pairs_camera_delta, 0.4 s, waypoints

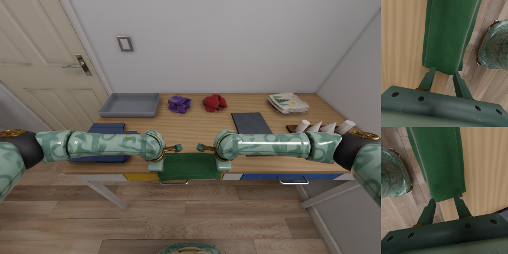R 118 158 587, -1 51 86, -1 -86 51, 44. L -127 162 588, 0 51 86, 0 86 -51, 43. Base. Head 0 46. Camera 599, 0 -70 -72

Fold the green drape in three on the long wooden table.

R: position x=+0 y=-11 z=+26 rotation rx=-11.6 ry=+0.0 rz=+0.0 | L: position x=+0 y=-11 z=+25 rotation rx=-11.7 ry=+0.3 rz=+0.3 | base forward=+0 left=+0 turn_left=+0.0
